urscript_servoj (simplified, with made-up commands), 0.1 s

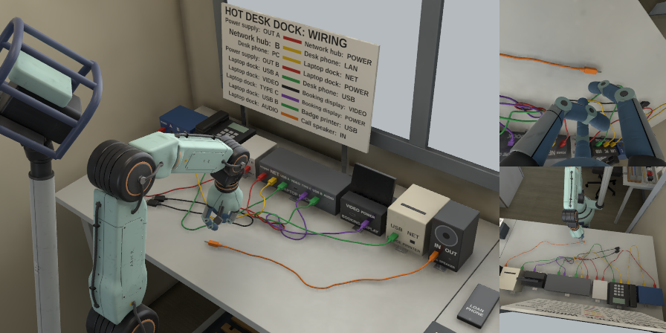R joints -3 -7 115 14 58 -95, 381 75 73, 1 22 -98, -2 98 22, 28, tips 0 28 102, 16 9 146, -17 10 146. Torso joints 41. Base. Camera -504 -883 1179, 59 56 -58, 65 -76 -7
servoj([-0.0591, -0.1182, 2.0007, 0.2445, 1.0127, -1.6620])
rq_move(204)
set_thumb([0.000, 0.028, 0.102])
set_index([0.016, 0.009, 0.146])
set_middle([-0.017, 0.010, 0.146])
set_torso([0.041])
set_base([0.000, 0.000, 0.0000])

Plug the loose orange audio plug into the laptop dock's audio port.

servoj([-0.0600, -0.1117, 2.0069, 0.2459, 1.0040, -1.6815])
set_thumb([0.000, 0.029, 0.103])
